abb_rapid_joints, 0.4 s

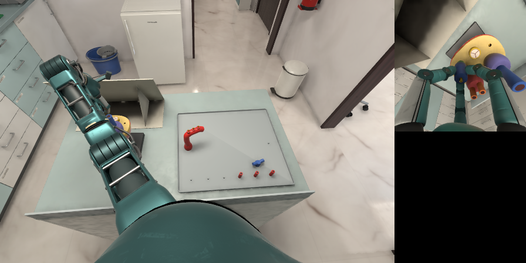R joints -34 58 61 -15 -82 -159, 605 324 1066, -1 0 -100, -98 -18 1, 21, tips 0 -18 151, 17 10 152, -16 10 152. Torso joints 717. Base. Head -5 54. Camera 103 -6 1602, 58 -5 -81, -9 -100 0
MoveAbsJ [-34.2,58.1,60.9,-14.9,-82.4,-159.1], vmax, fine, tool0;
g_MoveTo 21.4;
Set_thumb [0.0,-18.0,151.3];
Set_index [17.3,10.0,151.8];
Set_middle [-16.5,9.5,152.0];
Set_torso [717.0];
Set_base [0.0,0.0,0.0];
Set_head [-4.9,54.5];

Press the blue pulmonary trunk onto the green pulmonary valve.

MoveAbsJ [-34.1,57.8,60.2,-14.6,-81.8,-158.9], vmax, fine, tool0;
g_MoveTo 6.5;
Set_thumb [0.0,4.8,138.2];
Set_index [-13.4,-7.4,129.6];
Set_middle [14.5,-7.5,129.1];
Set_base [-0.1,0.0,0.0];
Set_head [-4.8,54.5];
